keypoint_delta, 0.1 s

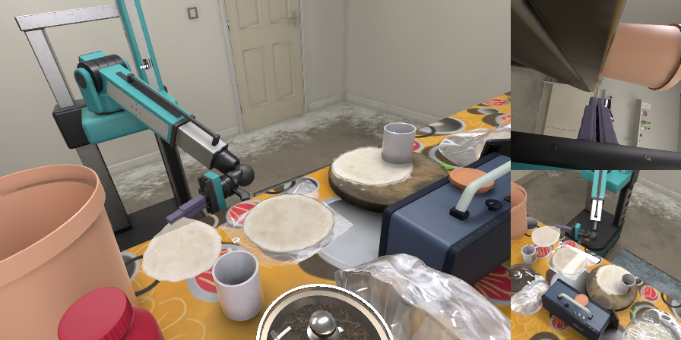R -288 493 638, -70 2 -71, -1 -100 -1, 2. Camera 1246, -6 50 87, 99 12 0

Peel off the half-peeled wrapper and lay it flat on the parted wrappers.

R497499506499505500499496500
